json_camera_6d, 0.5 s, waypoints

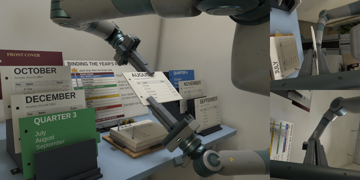R 49 38 764, -65 -70 28, 47 -67 -58, 4. L 54 -61 885, 62 71 -33, 47 -67 -58, 14. Base. Camera 383, 10 -97 -21
{"right": {"position": [0.049, 0.038, 0.764], "rotation": [-0.595, 0.251, -0.764, 0.467, -0.665, -0.583], "gripper": 0.004}, "left": {"position": [0.054, -0.061, 0.885], "rotation": [0.632, -0.202, 0.748, 0.467, -0.672, -0.575], "gripper": 0.014}, "base": [0.000, 0.000, 0.000]}

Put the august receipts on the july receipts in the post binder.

{"right": {"position": [0.044, 0.057, 0.773], "rotation": [-0.578, 0.229, -0.783, 0.378, -0.775, -0.506], "gripper": 0.000}, "left": {"position": [0.030, -0.092, 0.898], "rotation": [0.631, -0.232, 0.741, 0.499, -0.609, -0.616], "gripper": 0.014}, "base": [0.000, 0.000, 0.000]}
